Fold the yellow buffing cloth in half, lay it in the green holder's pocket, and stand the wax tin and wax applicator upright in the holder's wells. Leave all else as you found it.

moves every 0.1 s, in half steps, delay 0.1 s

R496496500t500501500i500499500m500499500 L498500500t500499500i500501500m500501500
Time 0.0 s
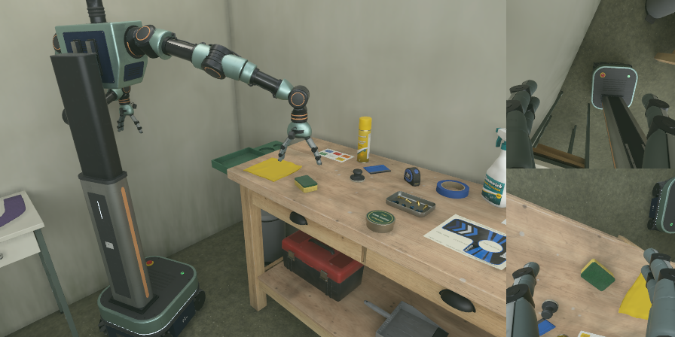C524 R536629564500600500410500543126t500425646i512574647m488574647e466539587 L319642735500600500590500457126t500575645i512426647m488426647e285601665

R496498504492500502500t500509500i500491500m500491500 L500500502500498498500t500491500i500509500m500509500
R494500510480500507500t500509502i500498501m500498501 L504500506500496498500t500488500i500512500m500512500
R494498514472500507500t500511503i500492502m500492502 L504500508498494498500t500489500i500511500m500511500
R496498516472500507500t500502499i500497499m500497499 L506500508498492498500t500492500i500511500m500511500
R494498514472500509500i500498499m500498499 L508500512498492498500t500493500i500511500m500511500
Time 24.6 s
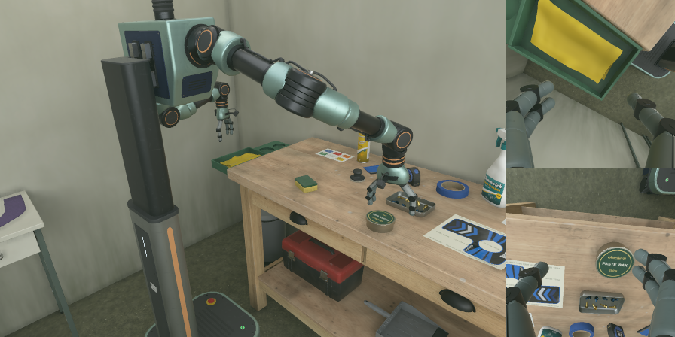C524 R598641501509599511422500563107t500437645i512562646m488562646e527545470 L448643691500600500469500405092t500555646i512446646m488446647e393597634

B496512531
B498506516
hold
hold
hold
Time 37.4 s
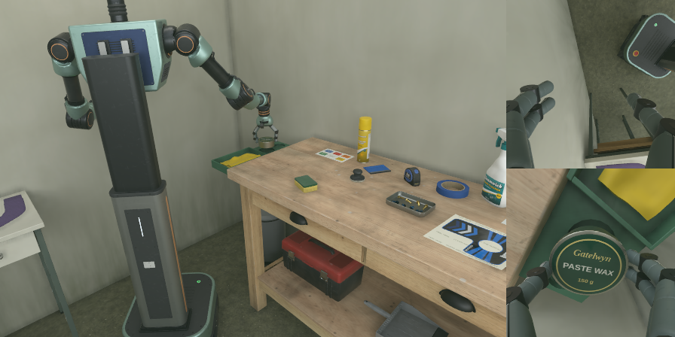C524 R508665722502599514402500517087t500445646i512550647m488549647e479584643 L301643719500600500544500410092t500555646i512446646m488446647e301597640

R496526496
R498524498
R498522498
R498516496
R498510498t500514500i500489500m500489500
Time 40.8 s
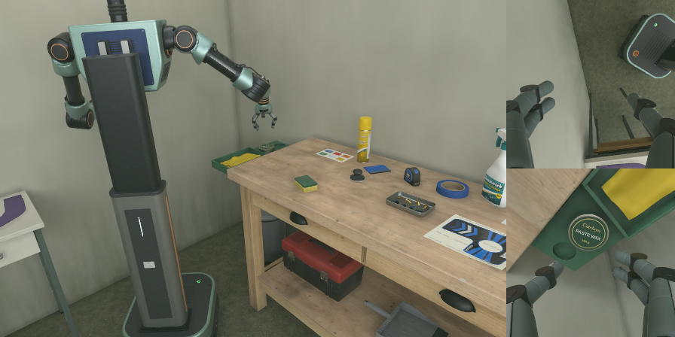C524 R506643716500595531400500500060t500458645i512535646m488535646e498572620 L301643719500600500544500410092t500555646i512446646m488446647e302597640

R498498498500498500500t500503500i500502500m500502500
Rm500502500 B498498498
B492491490
B484481480
R506498492 B475471470
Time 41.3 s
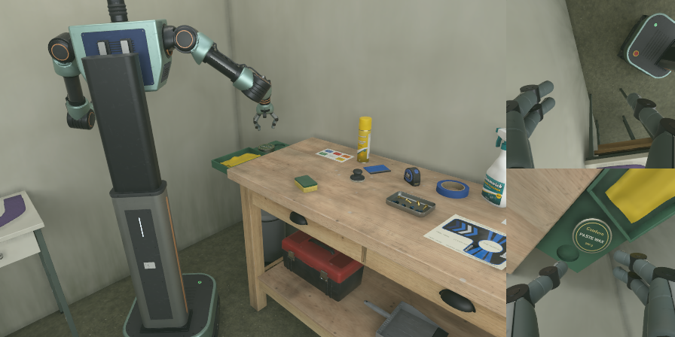C524 R510643712501595530400501502057t500462645i512536646m488536646e500572617 L305644719501600500542500409092t500555646i512446646m488446647e303597640

B468463462
B463458456
B460456452
B458455450
B458454450
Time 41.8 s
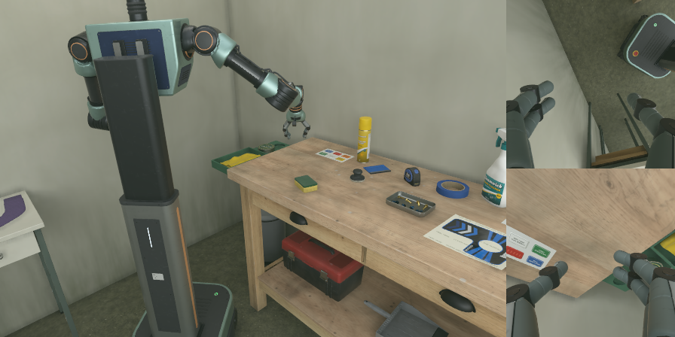C524 R553643662506595530402500519057t500462645i512537646m488536646e525571570 L352643706500600500525500403092t500555646i512446646m488446647e336597629

B462458454
B467464460
B473470467
B480477475
B489487485
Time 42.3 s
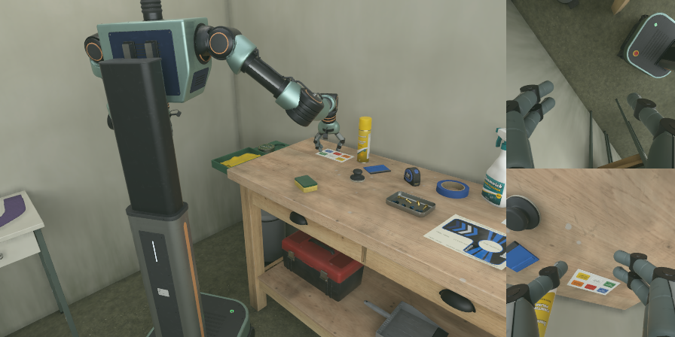C524 R578643618510595529406500533057t500462645i512537646m488536646e537572532 L386642690500600501511501401092t500555646i512446646m488446647e359597617

hold
hold
hold
hold
hold
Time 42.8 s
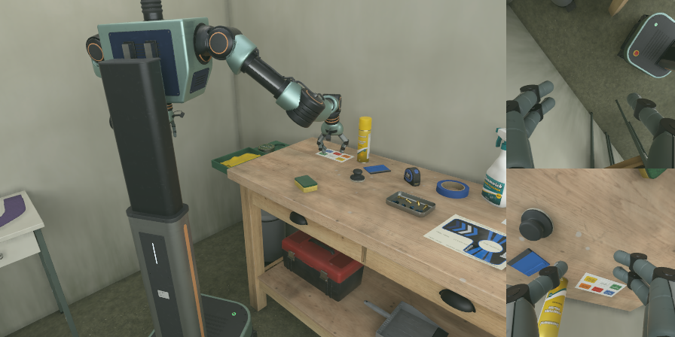C524 R578643618511595529406500534057t500462645i512537646m488536646e538572530 L386644691500600500510500401092t500555646i512446646m488446647e360597616

hold
hold
hold
hold
hold
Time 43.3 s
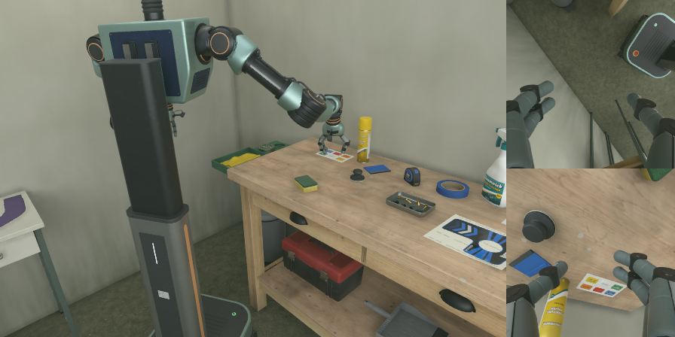C524 R579643617511595529406500534057t500462645i512537646m488536646e538572530 L387643690500600500510500401092t500555646i512446646m488446647e360597616

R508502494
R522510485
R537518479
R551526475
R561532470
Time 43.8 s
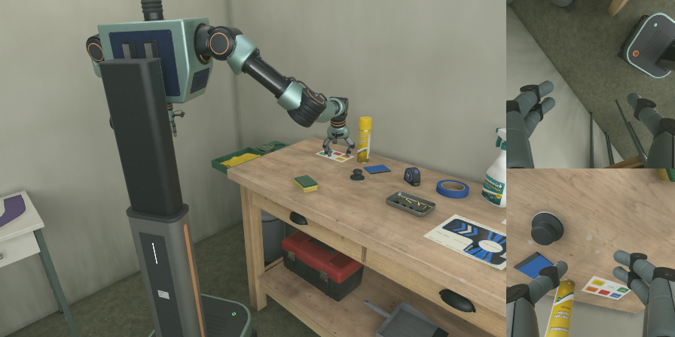C524 R587647613510595529406500534057t500462645i512537646m488536646e538572531 L387643690500600500510500401092t500555646i512446646m488446647e360597616

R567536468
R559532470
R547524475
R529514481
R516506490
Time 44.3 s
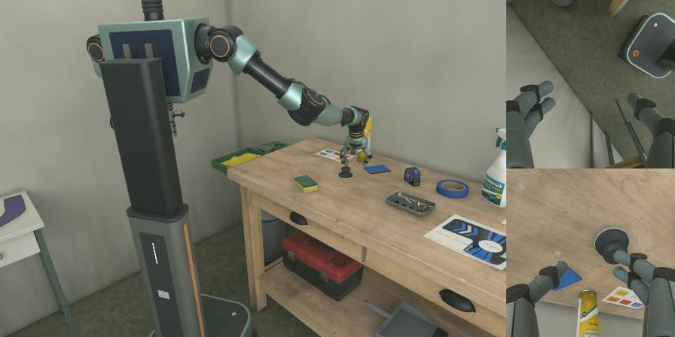C524 R602655606510595529406500534057t500462645i512537646m488536646e539573539 L387643690500600500510500401092t500555646i512446646m488446647e360597616

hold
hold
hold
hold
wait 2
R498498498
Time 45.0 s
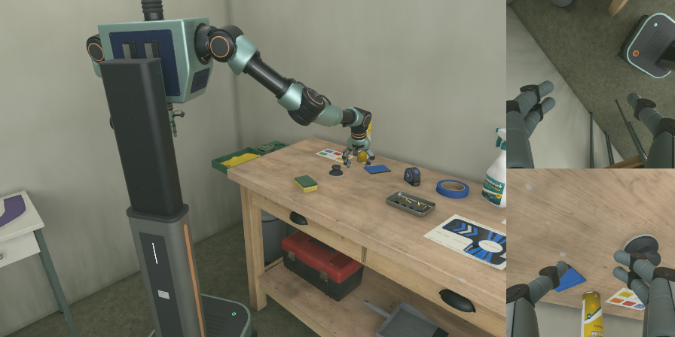C524 R603656605511595529406500534057t500462645i512537646m488536646e539573540 L387643690500600500510500401092t500555646i512446646m488446647e360597616

hold
R498496498
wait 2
R484498506
R470498517
R451498533
R435498544
R429500548
